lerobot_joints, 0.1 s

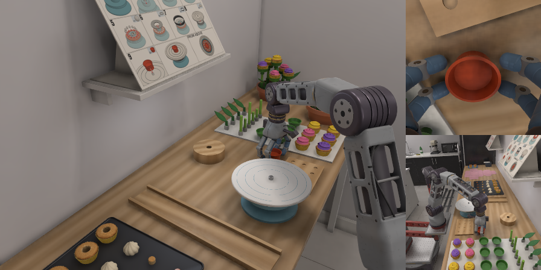R joints 41 24 85 0 71 -115, 752 -375 10, 0 0 -100, 26 96 0, 57, tips 18 -36 137, 18 37 137, -18 37 137, -18 -37 137. Torso joints 146. Camera 412 624 652, 48 -74 -47, -84 -54 -2
{"j1.pos": 40.7, "j2.pos": 23.9, "j3.pos": 85.5, "j4.pos": 0.3, "j5.pos": 70.7, "j6.pos": -115.5, "grip.pos": 45, "thumb_x.pos": 18.0, "thumb_y.pos": -36.4, "thumb_z.pos": 137.3, "index_x.pos": 18.4, "index_y.pos": 36.8, "index_z.pos": 137.2, "middle_x.pos": -18.4, "middle_y.pos": 37.1, "middle_z.pos": 137.0, "ring_x.pos": -18.4, "ring_y.pos": -36.8, "ring_z.pos": 137.3, "t1.pos": 146.3}

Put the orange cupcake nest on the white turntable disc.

{"j1.pos": 40.7, "j2.pos": 23.9, "j3.pos": 85.6, "j4.pos": 0.3, "j5.pos": 70.6, "j6.pos": -115.5, "grip.pos": 34, "thumb_x.pos": 18.0, "thumb_y.pos": -27.6, "thumb_z.pos": 130.5, "index_x.pos": 18.4, "index_y.pos": 28.0, "index_z.pos": 130.4, "middle_x.pos": -18.4, "middle_y.pos": 28.2, "middle_z.pos": 130.1, "ring_x.pos": -18.4, "ring_y.pos": -28.0, "ring_z.pos": 130.5, "t1.pos": 146.3}
